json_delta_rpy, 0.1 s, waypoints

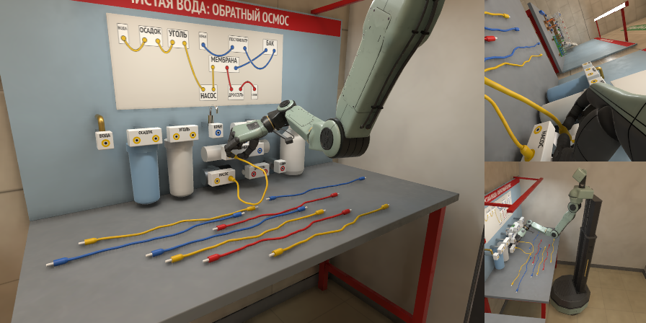R 673 -164 152, 57 4 -82, 30 92 26, 2, tips 24 40 129, 24 68 131, 8 54 76, -13 52 67. Base. Camera -41 609 396, 64 -73 -24, -76 -65 -1

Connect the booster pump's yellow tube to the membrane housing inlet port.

{"arm": {"position": {"x": 2.8, "y": -0.2, "z": 0.0}, "rotation": {"roll": -0.1, "pitch": 0.0, "yaw": -0.7}, "grip": 0.00, "thumb": {"thumb_x": 1.4, "thumb_y": 6.3, "thumb_z": -2.7}, "index": {"index_x": 1.4, "index_y": -6.7, "index_z": -3.5}, "middle": {"middle_x": 0.0, "middle_y": -0.5, "middle_z": 0.4}, "ring": {"ring_x": 0.0, "ring_y": 0.0, "ring_z": -0.1}}}
